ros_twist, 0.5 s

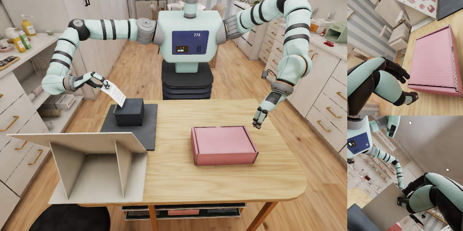R 428 -374 183, 0 82 -58, 0 58 82, 0, tips 13 37 103, 17 44 104, 1 44 104. L 623 201 145, 0 0 -100, -69 72 0, 30, tips 12 -18 104, 18 -61 105, 3 -61 105. Base. Camera 1085 -114 565, -77 2 -64, 3 100 0

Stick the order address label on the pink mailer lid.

right_twist: {linear: {x: 0.000, y: -0.002, z: 0.008}, angular: {x: 0.00, y: 0.00, z: 0.00}}
right_gripper: {position: 0.000}
right_thumb: {thumb_x: -0.002, thumb_y: -0.001, thumb_z: 0.003}
right_index: {index_x: 0.000, index_y: 0.000, index_z: 0.000}
right_middle: {middle_x: 0.000, middle_y: 0.000, middle_z: 0.000}
left_twist: {linear: {x: -0.001, y: 0.000, z: 0.000}, angular: {x: 0.00, y: 0.00, z: 0.00}}
left_gripper: {position: 0.031}
left_thumb: {thumb_x: 0.000, thumb_y: 0.000, thumb_z: 0.000}
left_index: {index_x: 0.000, index_y: 0.000, index_z: 0.000}
left_middle: {middle_x: 0.000, middle_y: 0.000, middle_z: 0.000}
cmd_vel: {linear: {x: 0.000, y: 0.000}, angular: {z: 0.000}}
